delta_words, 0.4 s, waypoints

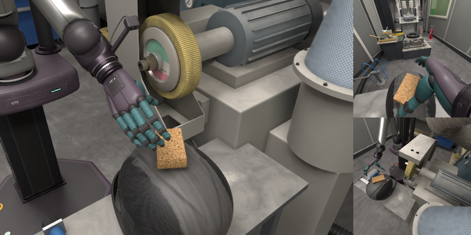R -26 388 543, 65 76 5, 18 -8 -98, 96, tips 15 -29 114, 21 122 114, 4 122 115, -12 123 112, -29 119 90. Camera 1318, 1 57 82, 100 -2 0

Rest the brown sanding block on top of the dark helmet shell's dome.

R left 29 up 47 away 18 tipaway 0t500501499i500500500r500500500l500500500
